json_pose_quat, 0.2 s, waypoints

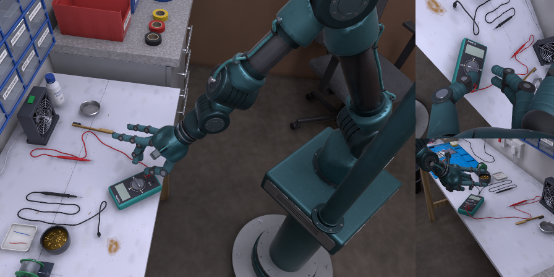R 339 495 881, 35 56 -75, 87 11 49, 21, tips 0 -20 145, 35 102 130, 12 19 147, -12 18 147, -35 102 129. Camera -127 763 1654, 43 -46 -77, -64 -76 9
{"arm": {"position": [0.339, 0.495, 0.881], "rotation": [0.033, -0.566, -0.745, -0.351], "gripper": 0.021, "thumb": [0.000, -0.020, 0.145], "index": [0.035, 0.102, 0.130], "middle": [0.012, 0.019, 0.147], "ring": [-0.012, 0.018, 0.147], "little": [-0.035, 0.102, 0.129]}}

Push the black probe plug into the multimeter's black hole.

{"arm": {"position": [0.321, 0.537, 0.889], "rotation": [0.051, -0.502, -0.799, -0.329], "gripper": 0.020, "middle": [0.012, 0.018, 0.147], "little": [-0.035, 0.103, 0.128]}}
